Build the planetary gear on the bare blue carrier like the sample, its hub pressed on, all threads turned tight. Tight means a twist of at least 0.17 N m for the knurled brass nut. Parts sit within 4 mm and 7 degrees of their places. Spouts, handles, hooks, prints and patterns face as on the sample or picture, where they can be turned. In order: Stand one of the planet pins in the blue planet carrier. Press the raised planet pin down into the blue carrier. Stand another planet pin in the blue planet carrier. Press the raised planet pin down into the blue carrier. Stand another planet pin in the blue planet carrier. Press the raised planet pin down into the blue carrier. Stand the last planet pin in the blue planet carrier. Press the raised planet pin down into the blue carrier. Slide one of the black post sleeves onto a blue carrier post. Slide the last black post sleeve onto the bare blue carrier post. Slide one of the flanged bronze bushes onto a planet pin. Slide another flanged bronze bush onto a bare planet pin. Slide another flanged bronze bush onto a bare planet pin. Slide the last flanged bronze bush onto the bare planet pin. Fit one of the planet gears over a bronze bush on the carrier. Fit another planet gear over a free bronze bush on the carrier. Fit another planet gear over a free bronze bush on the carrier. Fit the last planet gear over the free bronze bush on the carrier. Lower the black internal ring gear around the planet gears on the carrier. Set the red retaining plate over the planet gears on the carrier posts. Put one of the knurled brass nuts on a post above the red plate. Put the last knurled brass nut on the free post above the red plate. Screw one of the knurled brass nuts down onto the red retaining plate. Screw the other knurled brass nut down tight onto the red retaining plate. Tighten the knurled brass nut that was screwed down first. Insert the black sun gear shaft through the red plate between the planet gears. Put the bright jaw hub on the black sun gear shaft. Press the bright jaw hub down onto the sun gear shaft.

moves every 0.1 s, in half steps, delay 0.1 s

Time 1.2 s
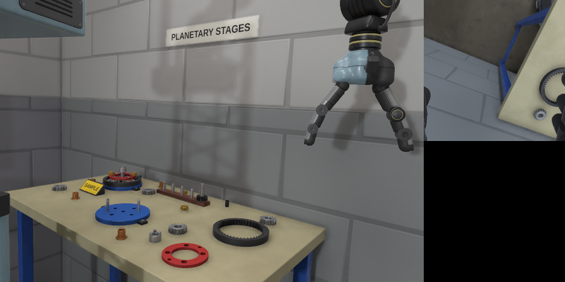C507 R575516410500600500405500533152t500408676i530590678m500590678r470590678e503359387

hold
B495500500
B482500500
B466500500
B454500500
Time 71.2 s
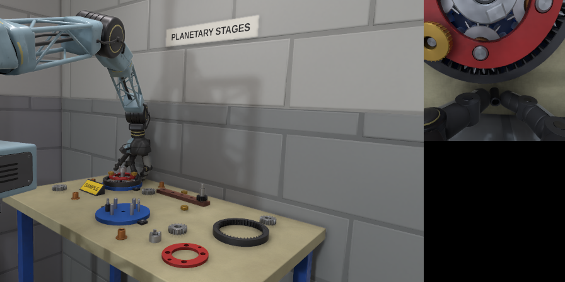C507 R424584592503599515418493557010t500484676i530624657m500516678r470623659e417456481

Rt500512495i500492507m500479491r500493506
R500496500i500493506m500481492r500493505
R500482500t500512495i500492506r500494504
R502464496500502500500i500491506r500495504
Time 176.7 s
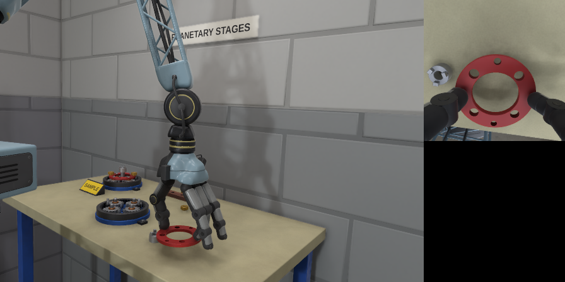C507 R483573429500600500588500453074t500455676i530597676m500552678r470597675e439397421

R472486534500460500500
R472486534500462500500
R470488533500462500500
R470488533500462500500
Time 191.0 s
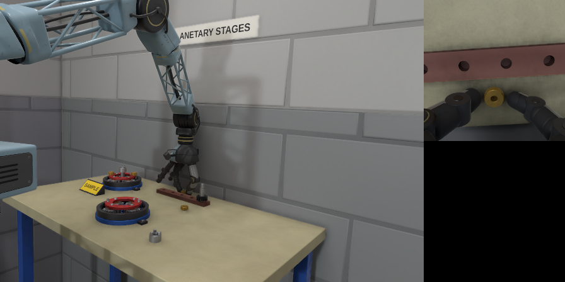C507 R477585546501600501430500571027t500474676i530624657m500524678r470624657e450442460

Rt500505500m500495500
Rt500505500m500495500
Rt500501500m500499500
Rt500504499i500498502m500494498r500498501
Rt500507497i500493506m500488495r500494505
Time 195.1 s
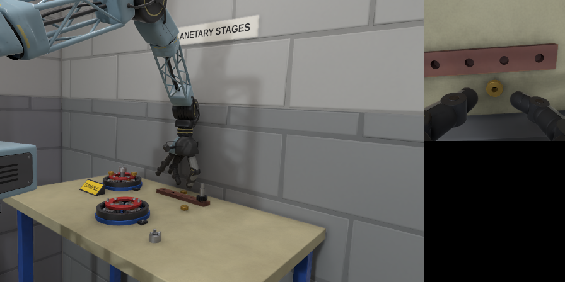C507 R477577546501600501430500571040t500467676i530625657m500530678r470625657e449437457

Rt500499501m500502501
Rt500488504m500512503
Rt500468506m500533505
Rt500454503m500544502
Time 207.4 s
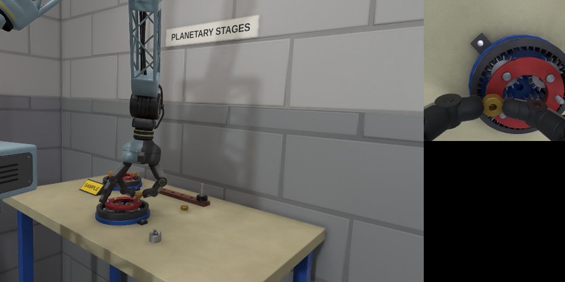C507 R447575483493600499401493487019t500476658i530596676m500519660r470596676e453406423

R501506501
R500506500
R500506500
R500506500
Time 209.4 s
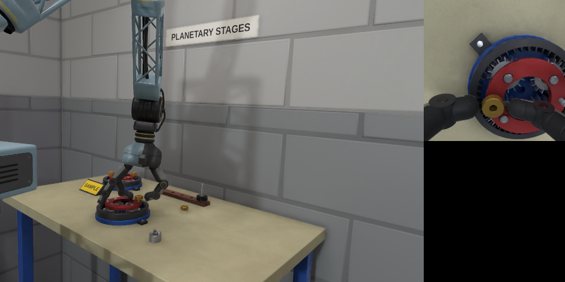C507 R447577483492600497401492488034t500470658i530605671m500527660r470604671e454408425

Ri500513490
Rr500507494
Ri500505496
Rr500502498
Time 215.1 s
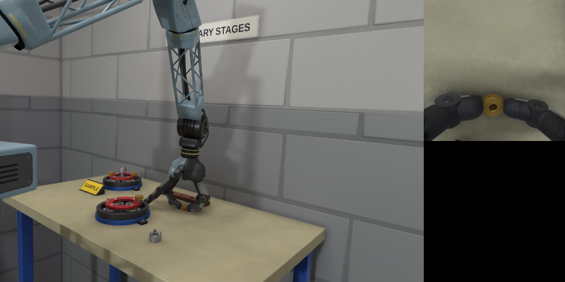C507 R481589501493600502406493535021t500475658i530621660m500520660r470624657e467427433

Ri500492506m500496498r500493506
Rt500504499i500492506m500495498r500492506
Ri500495503r500492506
Ri500499501r500492506
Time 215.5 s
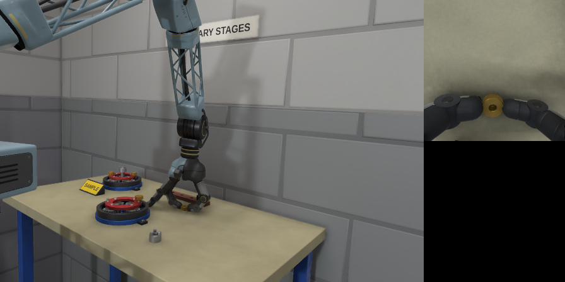C507 R481589501493600502406493534020t500476657i530610669m500519659r470617663e468427433

Rm500494498r500492505
Ri500501499r500492505
Rr500492505
Rr500492505
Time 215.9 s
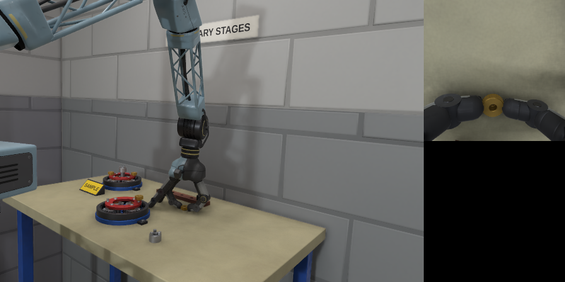C507 R481589501493600502406493534020t500476658i530607671m500519660r470607670e468427432

hold
R499494499
R499480499
R490458495500498497500
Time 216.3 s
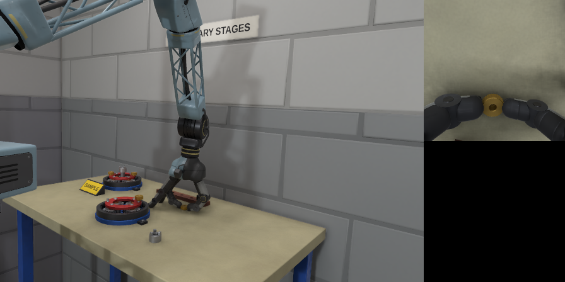C507 R481588501493600502406492535020t500476658i530604673m500519660r470602674e467426431

R472434490500496497500
R448424482499492499500
R426432473497488500500
R409450466497484500500
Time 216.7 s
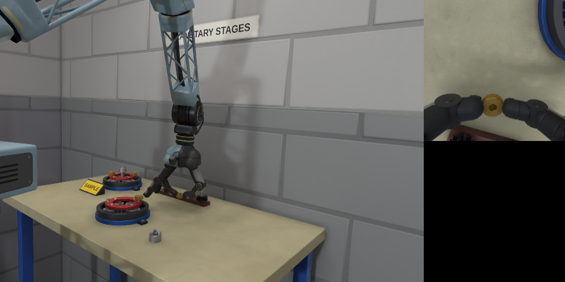C507 R473575498494600502405494531019t500476658i530603673m500519660r470600675e459413426

R398468463497484500500
R394482462497484500500
R394492462499484501500
R395500463499482501500
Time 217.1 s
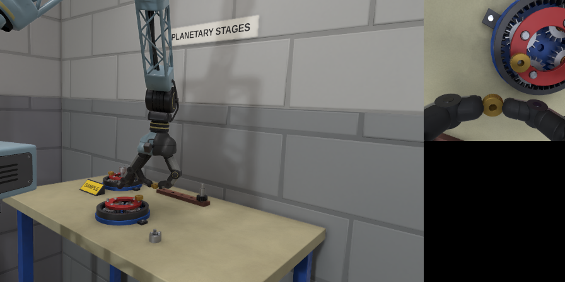C507 R452569490495600500402495519019t500476658i530603673m500519660r470600675e448404424

R395508463497482500500
R402516465496484501500
R416520471499488501500
R440520476499492501500
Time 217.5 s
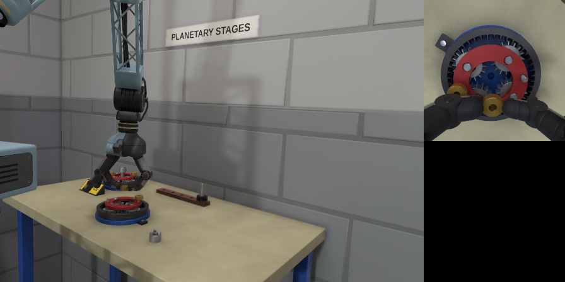C507 R433570484495600498400495509019t500476658i530603673m500519660r470600675e440401427

R465518486499494501500
R483514494
R493508498
hold
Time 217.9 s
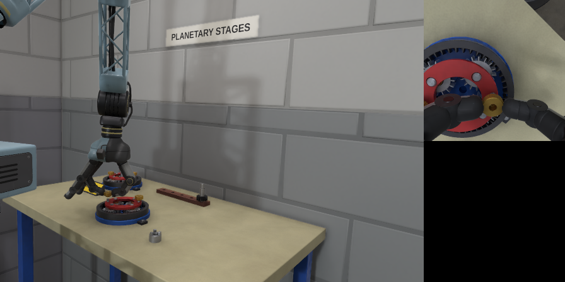C507 R424574480495600497400495504019t500476658i530603673m500519660r470600675e436401431

hold
R503500500
hold
hold
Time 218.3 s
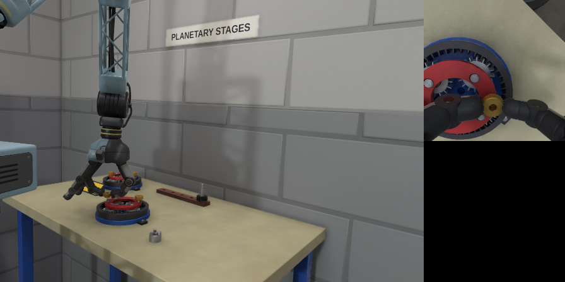C507 R424575480494600497400495504019t500476658i530603673m500519660r470600675e436401431

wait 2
R501500501
R501502501499500499500
R501504501
R500504503
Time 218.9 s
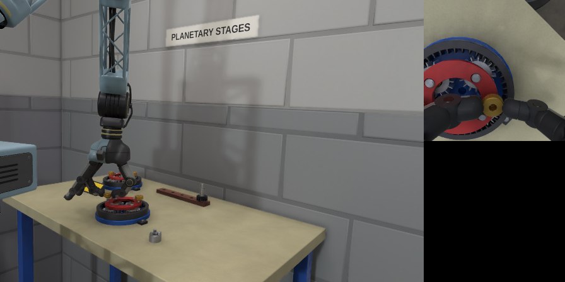C507 R424575480495600497400495504019t500476658i530603673m500519660r470600675e436402432

R501506501
R500506500
R500506500
R500506500
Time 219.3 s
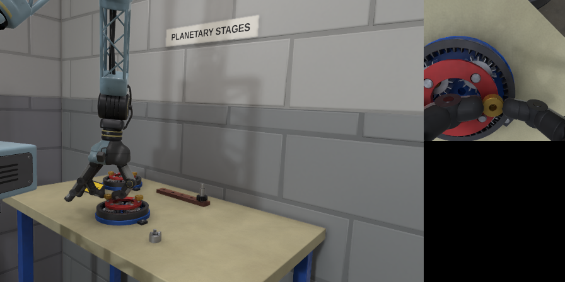C507 R424576481495600497400495504020t500476658i530603673m500519660r470600675e436403433

hold
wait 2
R501502499t500502500i500503498m500497499
Rt500501500i500501500m500499500
Rt500499500m500501500
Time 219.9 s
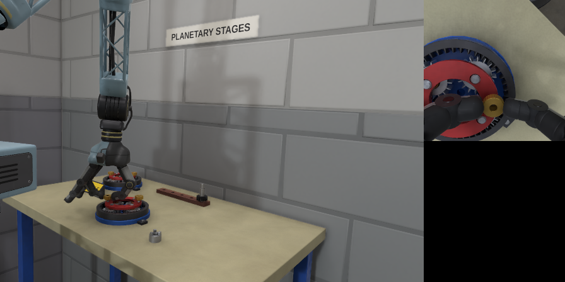C507 R424577481495600497400495504020t500476658i530603674m500520660r470600675e436403433

hold
Rt500498500i500501500
Rt500498500i500498501m500501500
Rt500495500i500502499m500505500r500503498
Rt500494500i500508494m500508500r500514491
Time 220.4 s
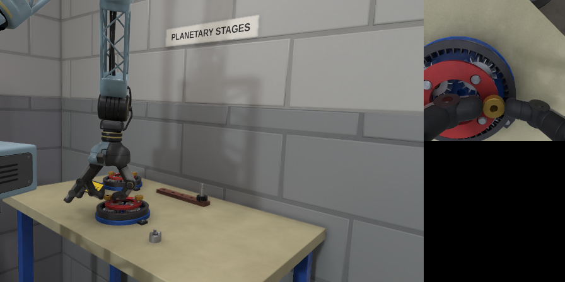C507 R425577481495600497400495504024t500474658i530602674m500521660r470600675e436403433

Rt500496500i500517488r500515490
Ri500512491m500503500r500516489
Ri500517487r500513490
Rr500509492
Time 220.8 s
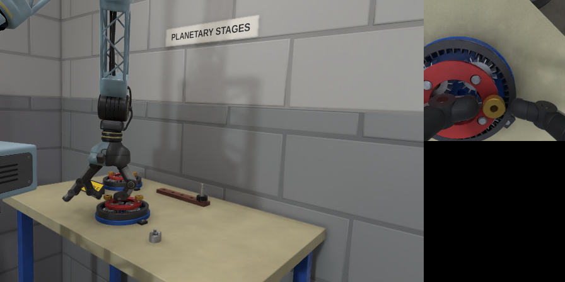C507 R425577481495600497400495504035t500470657i530611668m500528660r470617664e436403433

Rr500506495
hold
Ri500503498
R500498500
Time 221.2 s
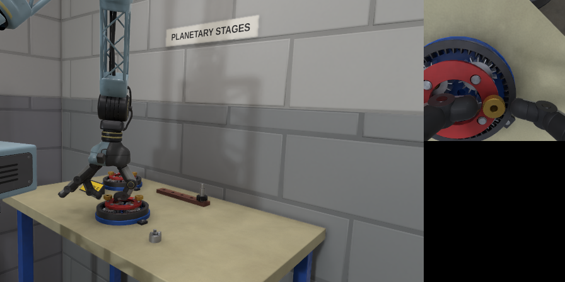C507 R425577481495600497400495504036t500470657i530623658m500528660r470625657e436403433

hold
R500498500
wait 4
R497498500
hold
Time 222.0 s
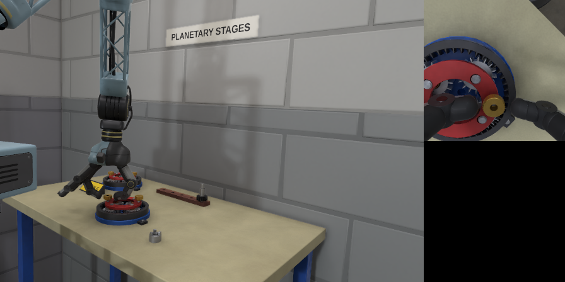C507 R424577481495600497400495504036t500470657i530624658m500528660r470625657e436403433

hold
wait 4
R500498500
R500496500
R500494500
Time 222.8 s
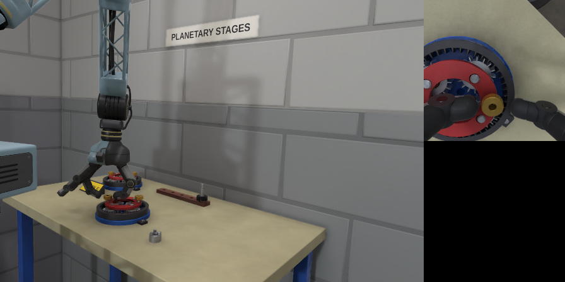C507 R424576481495600497400495504036t500470657i530624658m500528660r470625657e436403433

R501482499
R501470499
R500462500
R500462500
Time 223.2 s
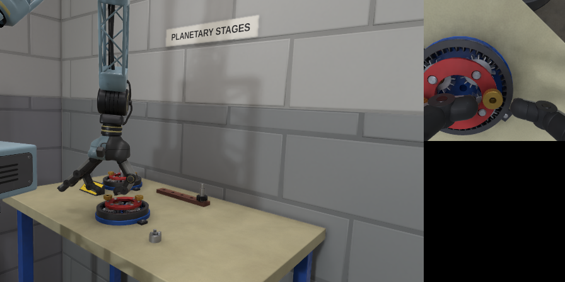C507 R424572480495600497400495504035t500470657i530624658m500528660r470625657e435400430

R500462500
R499464499
R500478500
hold
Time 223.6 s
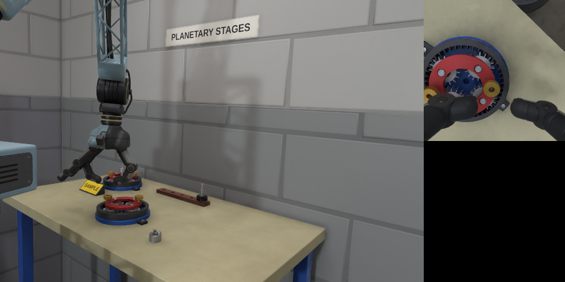C507 R424564481495600497400495504035t500470657i530624658m500528660r470625657e434396424

hold
hold
Rt500500501
Rt500493508m500507507
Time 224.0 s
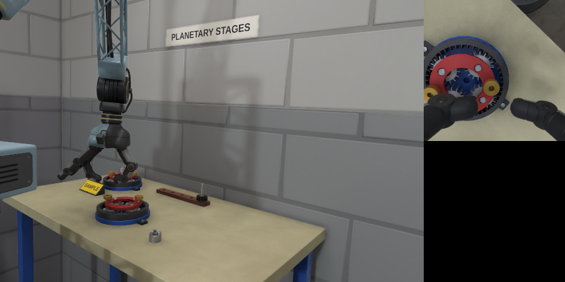C507 R424564481495600497400495504036t500470658i530624658m500528660r470625657e434395423

Rt500475518m500526517
Rt500452519m500548518
Rt500450511m500552509
Rm500535501
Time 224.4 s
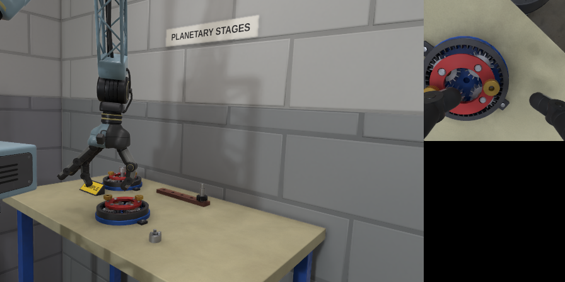C507 R424564481495600497400495504123t500428679i530624658m500574680r470625657e434395423

Rt500481498m500516498
Rt500491497m500505499
Rt500495498
Rt500499499m500498500
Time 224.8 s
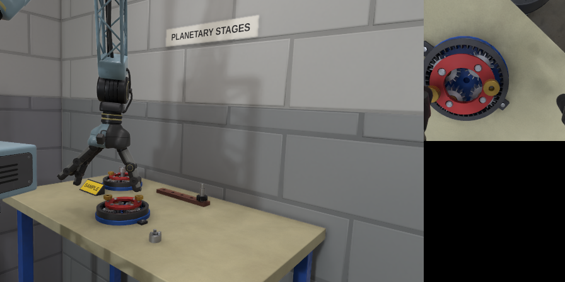C507 R424564481495600497400495504152t500409676i530624658m500591678r470625657e434395423

R500500500500498500500t500503499m500494500
R500500500500496500500t500507500m500492500
R500500500500494500500t500510500m500491500
R501500499500490500500t500510500m500490500
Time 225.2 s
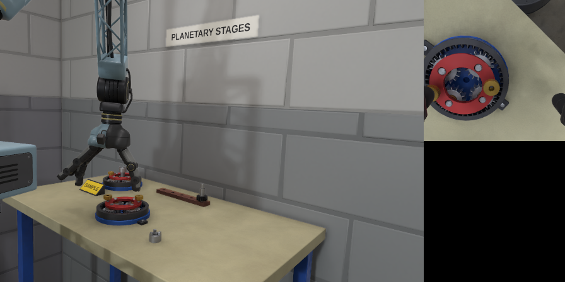C507 R424564481495600497400495502143t500416676i530624658m500581678r470625657e434396423

R501500499501486499500t500509500m500490500
R500500500501484499500t500507499m500489499
R499500501500480500500t500506499m500489499
R500500500499478499500t500506500m500489500
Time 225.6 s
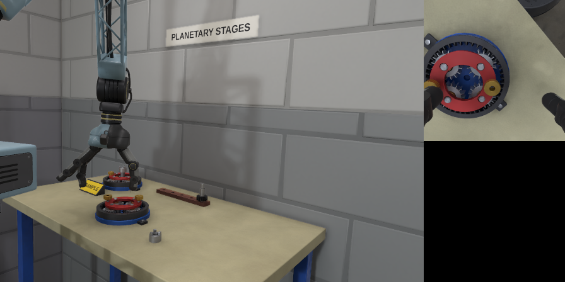C507 R424564481496600497401495490119t500425676i530624658m500567678r470625657e435396423

R500500500500478497500t500507500m500490500
R499500499501478499500t500508500m500489500
R500500500500476500500t500509500m500489500
R501500499500476500500t500509500m500489500
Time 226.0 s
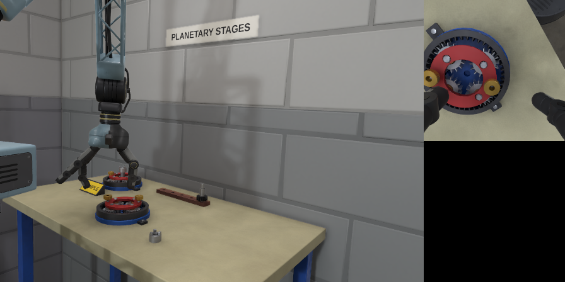C507 R424564480497600496404496473098t500433676i530624658m500554678r470625657e436396423

R500500500501478499500t500509500m500489500
R500500500501478499500t500509500m500488500
R500500500500476500500t500509500m500488500
R500502500500476500500t500509500m500488500
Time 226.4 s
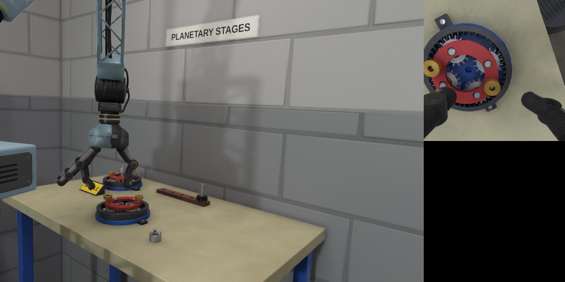C507 R425564481498600496410497457074t500443676i530624658m500541678r470625657e438397422

R500500500500478500500t500509500m500488500
R500500500501478499500t500510500m500495500
R500500500503478500500t500511500m500495500
R499502499501478501500t500512500m500497500
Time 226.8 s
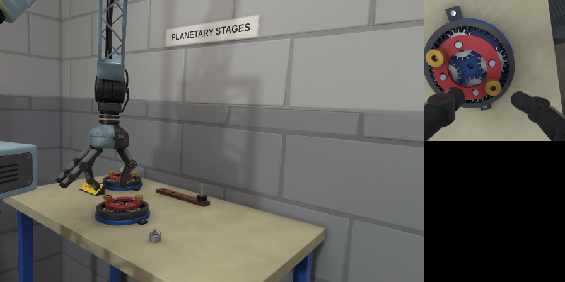C507 R425564481499600497417498444056t500452676i530624658m500531678r470625657e439397422

R499502499500478500500t500512500m500497500
R500502500500476500500t500512500
R500500500501476499500t500502499i500500499m500495499r500499501
R501500499501478499500t500504499i500497502m500491498r500496504
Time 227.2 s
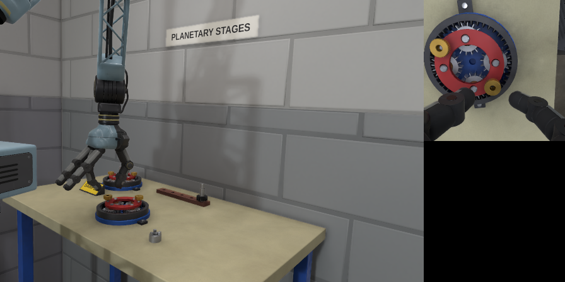C507 R424565481500600497430498429039t500466676i530623658m500527678r470625657e441398421

R500500500500478500500t500503499i500502498m500501500r500500499
R500500500500478500500t500502500i500504496m500501501r500501499
R501500499500478500500t500505499i500504497m500498499r500500499
R499500499503476500500t500502501i500505496m500502501r500504496
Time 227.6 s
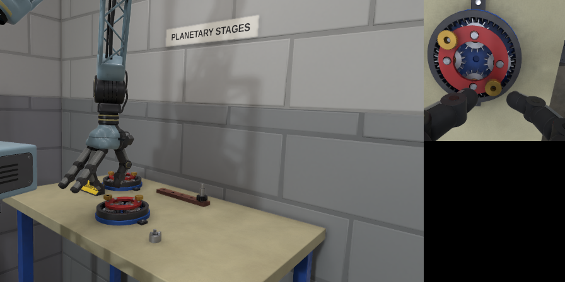C507 R425565480500600497442498418034t500468675i530620661m500525677r470621660e443399421

R500502500503476500500r500505496
R500502500500478500500t500501501m500504501r500503497
R500502500500478500500t500501500r500505496
R500502500500478500500r500502498
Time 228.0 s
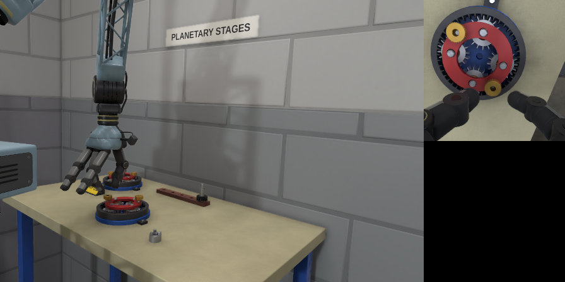C507 R425565480501600498457499410034t500470676i530623659m500527678r470623659e445400420

R500502500500478500500
R500500500501478501500
R500500500503478500500
R500500500501478499500
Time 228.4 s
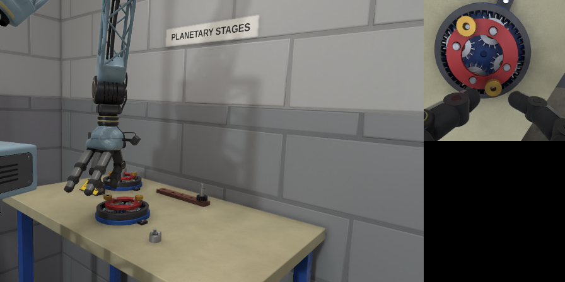C507 R425565480500600499473499404035t500470676i530623659m500528678r470625657e447400419

R500502500500480500500
R501502501500482500500
R503502500501486501500
R500502500501488501500
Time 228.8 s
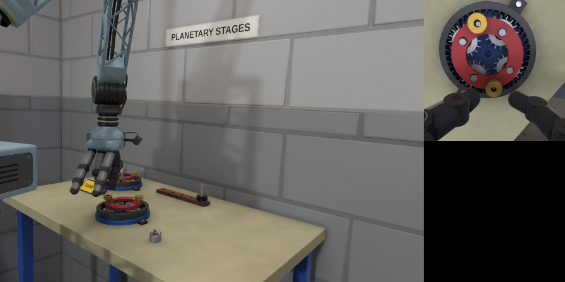C507 R425566481500600500486500401035t500470676i530623659m500528678r470625657e449401419

R499502499500490500500
R499502499500492500500
hold
R500502500500498500500
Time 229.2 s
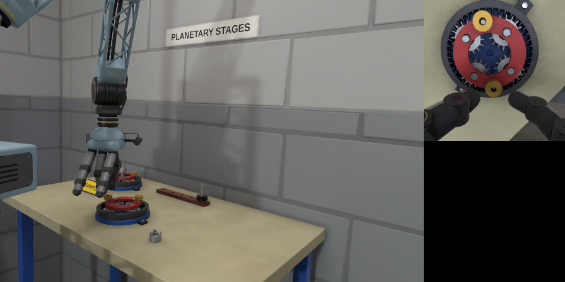C507 R425566480500600500492500400035t500470676i530623659m500528678r470625657e450402418

hold
hold
hold
R503510500
R503520500
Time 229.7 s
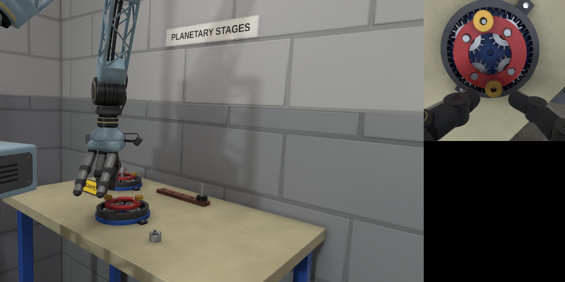C507 R425566480500600500492500400035t500470676i530623659m500528678r470625657e451403419

R501524501
R499520501
R499516499
R500512500t500502500m500498500
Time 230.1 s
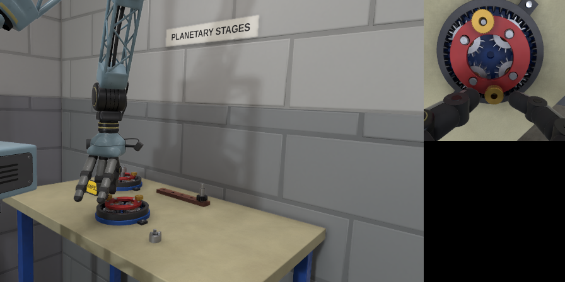C507 R425571481500600500492500400035t500470676i530623659m500528678r470625657e451405423

R500508500t500505500m500495500
R500504500t500505500
R500502500t500505500m500495500
Rt500505500m500495500
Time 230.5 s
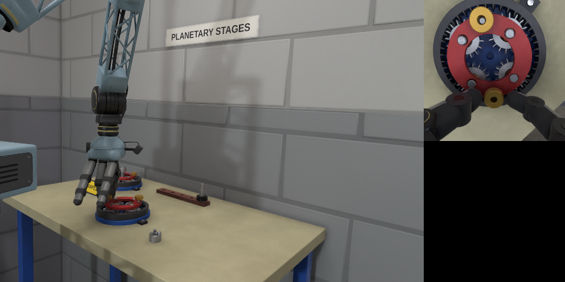C507 R425573481500600500492500400026t500474676i530623659m500524678r470625657e451406424

Rt500505500m500495500
Rt500501500m500495500
Rt500503499m500495498r500499501
Rt500507497i500498502m500490496r500493506
Rt500510496i500494505m500485494
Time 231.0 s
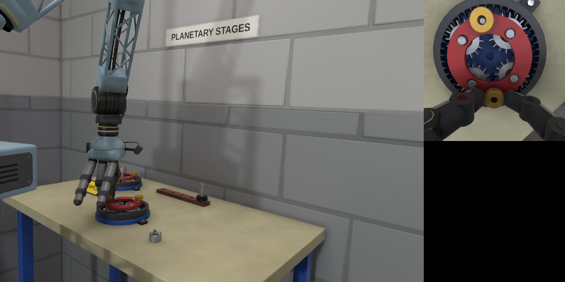C507 R425573481500600500492500400021t500476676i530623659m500520678r470624657e451406424

R500500500499512501500i500491507r500492506
R500498500499528501500t500510497i500491507r500492506
R500498500500554500500i500494504r500492506
R499500499500578500500i500497502r500492505
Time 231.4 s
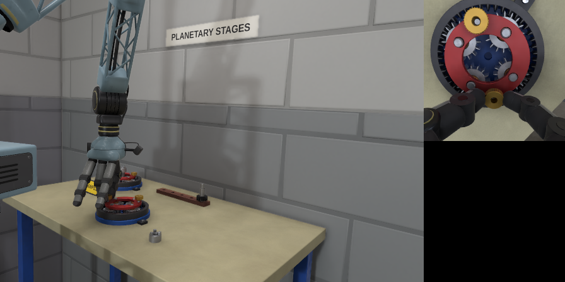C507 R425573481500600499478499402019t500478676i530611668m500520678r470614665e449405425

R499500499500594500500r500492505
R500498500500600500500r500492505
R500498500500602500500i500502499r500492505
R500500500500602500500r500492504
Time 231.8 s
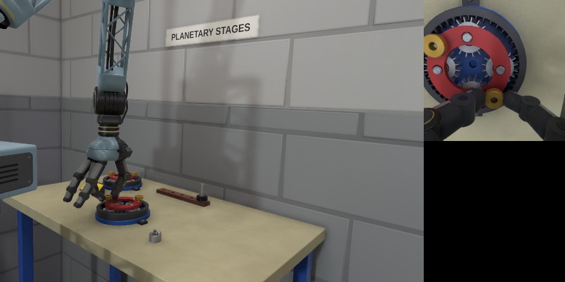C507 R425573481500600500421499439019t500477676i530606672m500519678r470604672e439401428

R500500500500602500500
R500498500500604500500
R500498500500604500500r500496501
R500500500500602500500
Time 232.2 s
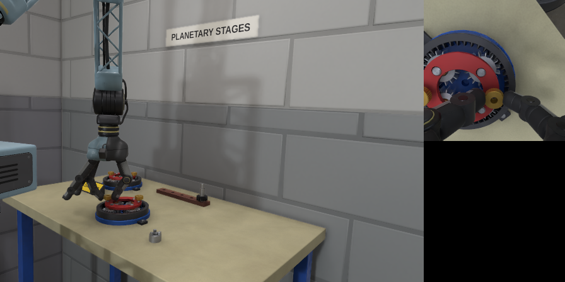C507 R425573481500600500401500510019t500478676i530608670m500520678r470597675e428398432

R500500500499602501500
R501498501500602500500
R501498501500602500500
R500500500500602500500
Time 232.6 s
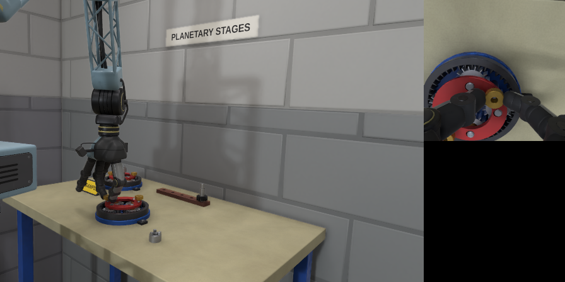C507 R425573481500600501435499576019t500478676i530608670m500520678r470594676e419397435

R500500500500602500500
R500498500500602500500
R501500501500602500500
R503500500500600500500
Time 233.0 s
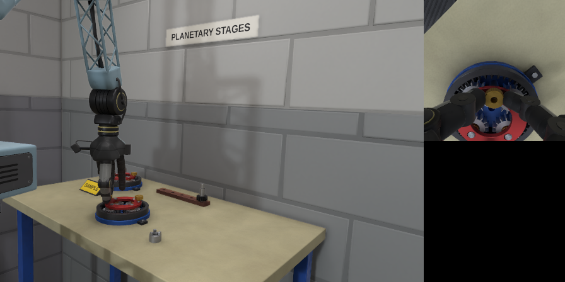C507 R425573481500600501505499600019t500478676i530608670m500520678r470594676e410397438

R501498499500596500500
R501498499500588500500t500507497m500489496
R503500500500566500500t500502499m500496499
R500500500500538500500t500499500m500501500
